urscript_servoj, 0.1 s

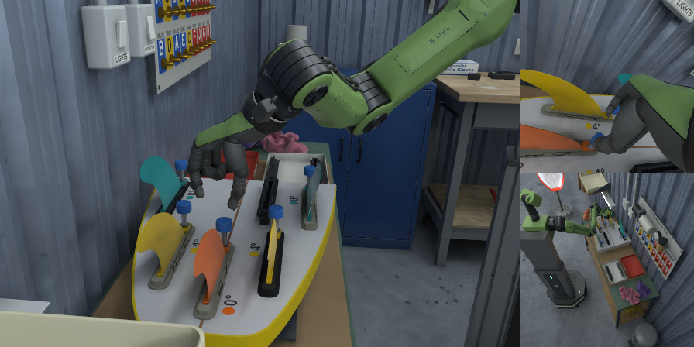R joints 22 43 91 -108 80, 479 -533 204, 5 -6 -100, -7 -100 6, 27, tips 15 17 125, 15 76 125, 6 43 74, -10 40 66. Torso joints 778. Base. Camera 1016 -198 485, -84 -41 -36, -44 90 1
servoj([0.3838, 0.7450, 1.5930, -1.8806, 1.3979])
rq_move(182)
set_thumb([0.015, 0.017, 0.125])
set_index([0.015, 0.076, 0.125])
set_middle([0.006, 0.043, 0.074])
set_ring([-0.010, 0.040, 0.066])
set_torso([0.778])
set_base([0.000, 0.000, 0.0000])

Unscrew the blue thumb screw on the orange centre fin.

servoj([0.4080, 0.7248, 1.5398, -1.9554, 1.4443])
rq_move(181)
set_ring([-0.010, 0.041, 0.066])
set_base([0.000, 0.000, -0.0001])
